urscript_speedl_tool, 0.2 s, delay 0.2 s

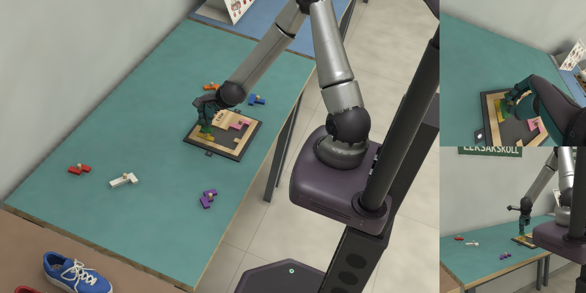R 80 1181 1350, -1 100 0, -44 0 90, 5, tips 15 35 125, 24 55 125, 6 57 125, -10 41 63, -21 39 57. Base. Camera 1256, 7 69 72, 99 -11 0

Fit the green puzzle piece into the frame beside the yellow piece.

speedl(in_tool([-0.005, 0.003, 0.000, 0.00, 0.00, 0.00]), a=5)
rq_move(255)
set_thumb([0.000, 0.000, 0.000])
set_index([0.000, 0.000, 0.000])
set_middle([0.000, 0.000, 0.000])
set_ring([0.000, 0.000, 0.000])
set_little([0.000, 0.000, 0.000])
set_base([0.000, 0.000, 0.00])
